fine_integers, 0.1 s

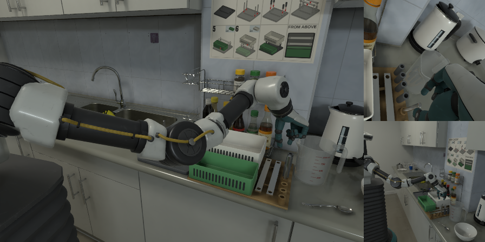R 512 -690 1017, 1 0 -100, 66 -75 1, 15, tips 15 26 125, 15 68 126, 7 44 74, -10 40 66, -21 39 60. Base. Camera -233 -574 1376, 88 29 -38, 31 -95 -1
51204,-69016,101696,29342,11097,172,1496,1523,2593,12470,1512,6783,12584,654,4397,7365,-980,3994,6604,-2119,3923,5967,0,0,0

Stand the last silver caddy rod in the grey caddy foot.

50417,-70940,100544,29205,10737,224,1480,1518,2566,12465,1499,6764,12581,649,4405,7384,-983,4000,6588,-2093,3924,5968,0,2,2
